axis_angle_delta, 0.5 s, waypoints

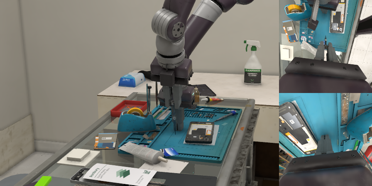R 463 125 18, 0 -14 -99, 100 -1 0, 2. L 433 289 143, 6 -34 -94, -100 2 -7, 14. Base. Camera 121 1414 486, 33 -91 -26, -94 -33 -3

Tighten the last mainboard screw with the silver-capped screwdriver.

right position: 0.0 0.0 0.9; gripper: 0.6
left position: 0.0 0.0 0.0; gripper: 0.0
base: 0.0 0.0 0.0
